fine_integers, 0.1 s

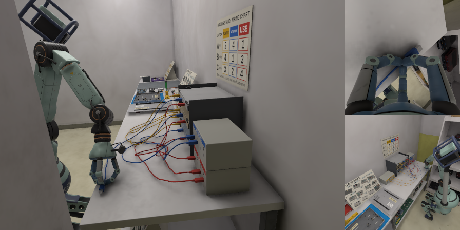R 331 -333 5, -1 -50 -87, -87 -42 25, 1, tips 0 -8 134, 7 4 132, -8 5 134. Base. Camera 536 -974 448, 8 95 -31, 99 -10 -6
33149,-33326,496,22997,-13469,3531,148,0,-841,13377,718,389,13213,-792,549,13380,0,0,0

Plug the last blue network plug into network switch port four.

33065,-33381,1396,23000,-13476,3515,0,0,-725,13237,318,189,13313,-686,427,13233,1,-1,0
